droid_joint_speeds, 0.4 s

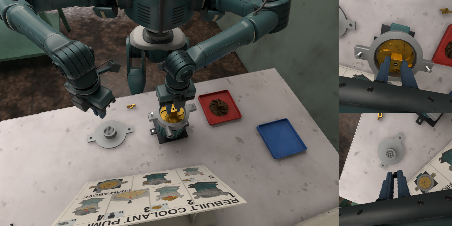R joints 111 36 -102 83 -73 93 -102, 518 -196 211, 0 0 -100, 53 85 0, 9. L joints 112 15 -110 86 -68 78 78, 477 32 151, 0 1 -100, -22 97 1, 22. Torso joints 383. Base. Camera 808 -43 705, -49 9 -86, 6 100 7

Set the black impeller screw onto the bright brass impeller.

[0.00, 0.00, 0.00, -0.01, 0.00, 0.00, 0.00, 0.94, -0.01, 0.00, 0.00, 0.00, -0.01, -0.01, 0.00, 0.62, -0.001, 0.000, 0.000, 0.000]
